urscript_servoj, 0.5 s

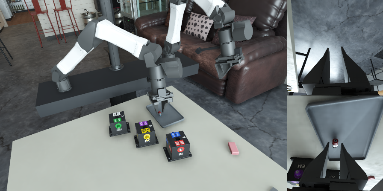R joints 48 53 61 55 107 57, 408 61 25, 33 -6 -94, 19 98 0, 24. L joints -14 11 109 41 91 17, 401 376 103, 30 9 -95, -50 86 -8, 24. Camera 982 -200 522, -79 27 -55, 37 92 -8
servoj([0.8309, 0.9273, 1.0656, 0.9632, 1.8597, 0.9946]) # right
rq_move(173) # right
servoj([-0.2454, 0.1901, 1.9049, 0.7240, 1.5881, 0.2904]) # left
rq_move(172) # left

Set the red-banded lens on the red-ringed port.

servoj([0.8299, 0.9383, 1.0740, 0.9455, 1.8594, 0.9978]) # right
rq_move(195) # right
